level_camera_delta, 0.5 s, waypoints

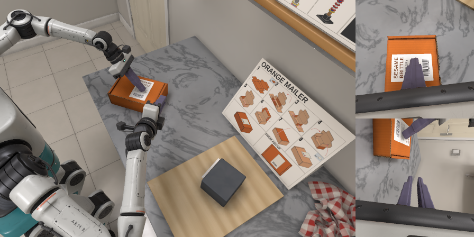R -62 716 582, 22 36 91, 16 -93 33, 14. L -163 803 727, 51 84 -20, -25 -8 -97, 0. Base. Camera 1694, 0 82 57, 100 0 0

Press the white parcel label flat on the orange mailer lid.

R501501500501499500500 L493493481500502501501 B500500500
